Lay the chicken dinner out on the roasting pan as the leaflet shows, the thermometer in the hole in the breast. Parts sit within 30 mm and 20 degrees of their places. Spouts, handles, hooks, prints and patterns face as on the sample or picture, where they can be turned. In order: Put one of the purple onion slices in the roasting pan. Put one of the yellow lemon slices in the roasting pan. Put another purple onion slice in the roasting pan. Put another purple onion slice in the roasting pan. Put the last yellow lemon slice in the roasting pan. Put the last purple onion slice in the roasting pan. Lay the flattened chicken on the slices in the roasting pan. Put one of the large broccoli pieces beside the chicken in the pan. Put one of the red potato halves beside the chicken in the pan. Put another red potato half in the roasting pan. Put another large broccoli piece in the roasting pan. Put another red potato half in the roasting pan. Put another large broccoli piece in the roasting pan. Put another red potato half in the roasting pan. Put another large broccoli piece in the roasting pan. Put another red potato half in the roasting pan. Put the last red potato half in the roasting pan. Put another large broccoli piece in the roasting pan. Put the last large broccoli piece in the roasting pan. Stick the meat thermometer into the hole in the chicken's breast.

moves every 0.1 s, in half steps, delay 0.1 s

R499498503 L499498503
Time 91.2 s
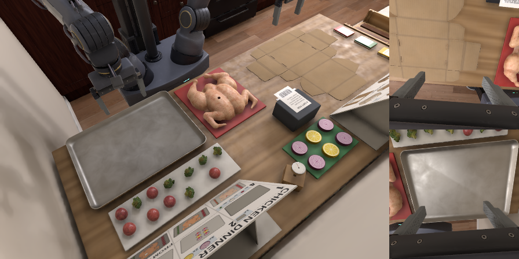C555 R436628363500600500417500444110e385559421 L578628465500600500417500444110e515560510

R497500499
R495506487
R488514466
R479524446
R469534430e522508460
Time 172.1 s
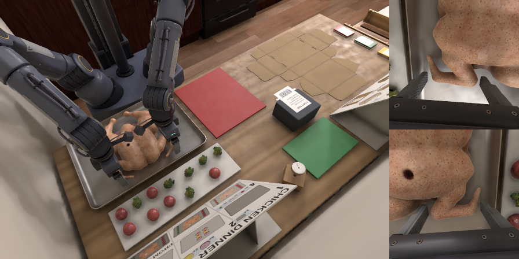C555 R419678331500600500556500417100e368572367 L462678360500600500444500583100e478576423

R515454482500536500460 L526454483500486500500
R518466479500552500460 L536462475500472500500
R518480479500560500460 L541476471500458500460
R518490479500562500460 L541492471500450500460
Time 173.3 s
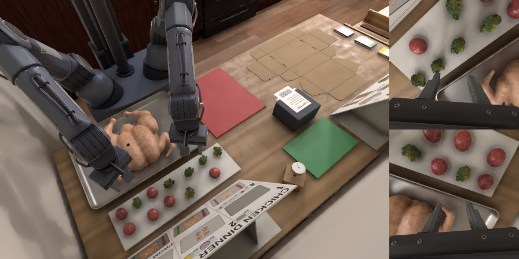C555 R430668317500600500443500418046e380573365 L484670343500600501400500510052e478583416

R518500479500562500500 L539504474498450501500
R518500479500562500500 L537504472500450500500
R517502477500562500500 L537502472500450500500
R519504476498564501500 L540502469499454498500
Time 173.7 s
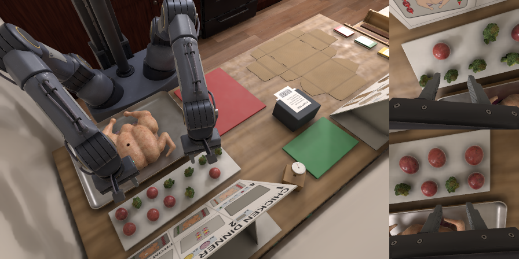C555 R434669311500600500412500452046e386576363 L492671336499600500404499472052e479589410

R517506477498560501500 L543504470499460498500
R518510479499546498500 L534502476500474500500
R515514482499530498500 L522500484498488501500
R507510491500516500500 L511500494
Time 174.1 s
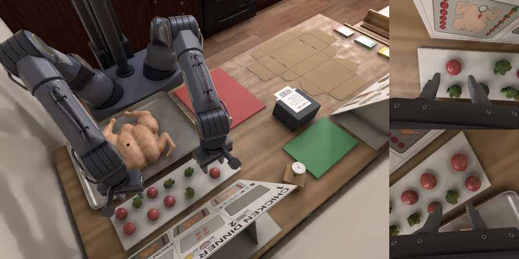C555 R438671306500600500400500493046e392580361 L501672329499600501417500445052e481599404

hold
hold
L499498503
hold
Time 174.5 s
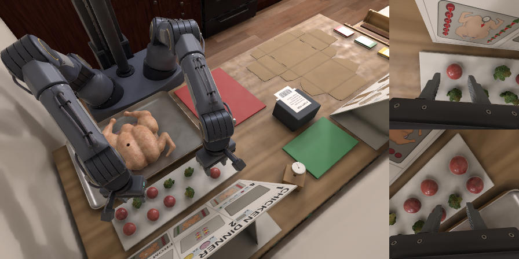C555 R439672304500600500400500501046e394581360 L502672328499600500417499444052e481601403

R499506503 L499508503
R496522501 L497524503
R496536501 L499538504
R497544503 L499542504500502500500
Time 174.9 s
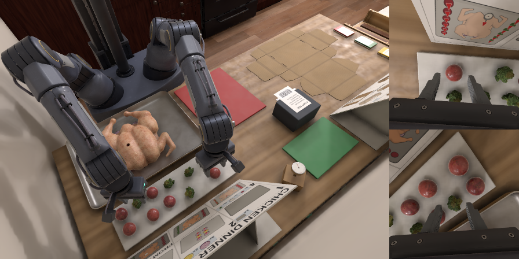C555 R439676304500600500400500500046e394582360 L502676328500600500417499444052e481601403

R499536503 L499534503
R499518503 L501518502500500500500
hold
R501498502
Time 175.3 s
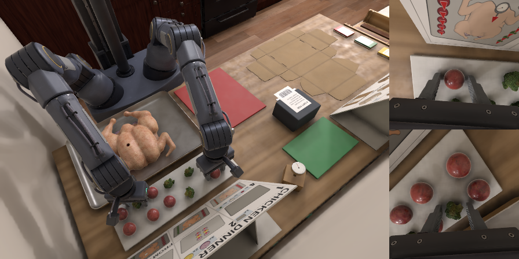C555 R439682304500600500400500500046e396584358 L502682328499600500417500444052e482603402

R501498502498500501494 L499498503500500500494
hold
L499500503
hold
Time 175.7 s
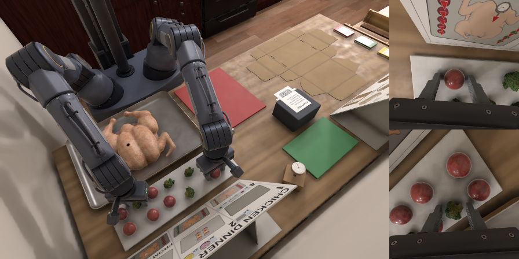C555 R439682304500600500400500500046e396584358 L502682328499600500417500444052e482604402

R501498502500500500494 L499500503500500500494
R501500502500500500494 L501498502500500500494
R499500503500500500494 L501498502500500500494
L501498504500500500495
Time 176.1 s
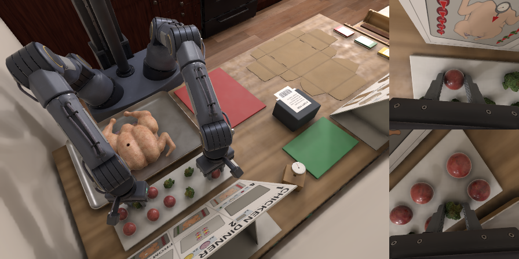C555 R439682304500600500400500500034e396584358 L502682328499600500417500444038e482604402

hold
R499498503500500500496
L499498503
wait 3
R499490503 L499486503
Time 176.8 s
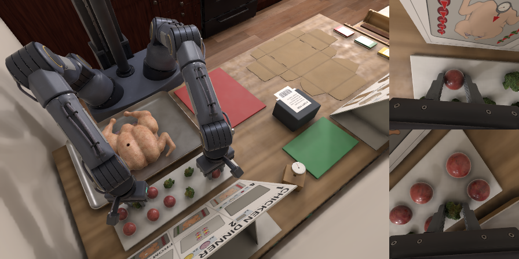C555 R439682304500600500400500500032e396584358 L502682328499600501417500444038e482604402

R495480504 L496470508
R481468511500498500500 L488450521
R464462517500494500500 L477440538
R445466524500488500500 L461450558
